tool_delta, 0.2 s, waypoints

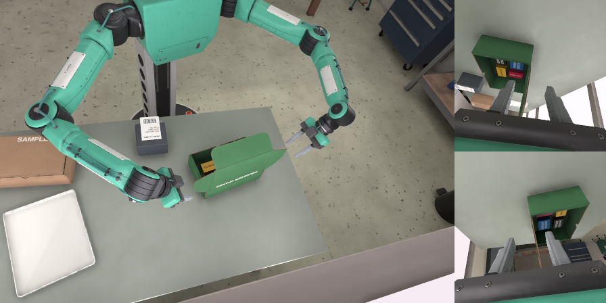R 11 857 359, 54 79 29, -44 -3 90, 50. L 406 855 556, -56 79 -25, 44 2 -90, 50. Base. Camera 1058, 15 85 51, 99 -17 0

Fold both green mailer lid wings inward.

R486503518503501499480 L485499521497500502480 B500500500
